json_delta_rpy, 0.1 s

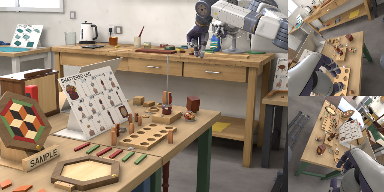R 400 -336 368, 0 1 -100, 32 95 1, 16, tips 17 25 106, 17 69 108, 7 43 74, -10 40 66, -22 39 60. L 260 393 372, 0 1 -100, -62 78 1, 19, tips 15 -30 125, 24 -64 125, 7 -64 126, -10 -40 66, -21 -39 59. Base. Camera -304 1963 587, 45 -86 -23, -88 -47 0

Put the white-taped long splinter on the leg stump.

{"base": {"forward": 0.0, "left": 22.7, "turn_left": 0.0}}
